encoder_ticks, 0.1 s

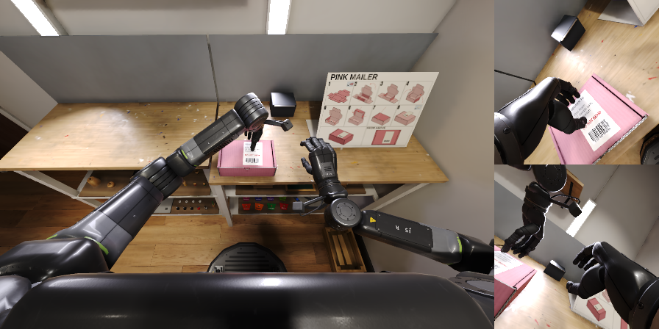R joints 20 62 -63 135 -56 -61 100, 421 -193 152, 82 11 -56, 56 7 83, 39, tips 15 20 124, 21 74 125, 4 74 125, -12 75 122, -27 77 109. L joints 56 5 -56 88 25 -95 41, 507 -31 99, -12 12 -99, -96 24 14, 42, tips 15 -20 124, 22 -80 126, 4 -74 125, -12 -75 122, -27 -77 109. Torso joints 307. Base. Head 0 54. Camera 79 -3 586, 56 0 -83, 0 -100 0
2272,2759,1327,3580,1407,1354,3187,39,15,20,124,21,74,125,4,74,125,-12,75,122,-27,77,109,2681,2104,1412,3048,2331,963,2516,42,15,-20,124,22,-80,126,4,-74,125,-12,-75,122,-27,-77,109,307,0,0,2048,2047,2663

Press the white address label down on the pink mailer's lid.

2272,2756,1327,3580,1408,1354,3184,39,15,19,124,21,74,125,4,74,125,-12,75,122,-27,77,109,2683,2210,1417,3189,2399,976,2511,49,15,-13,124,21,-82,125,4,-80,125,-12,-81,122,-27,-83,109,307,0,0,2048,2048,2663
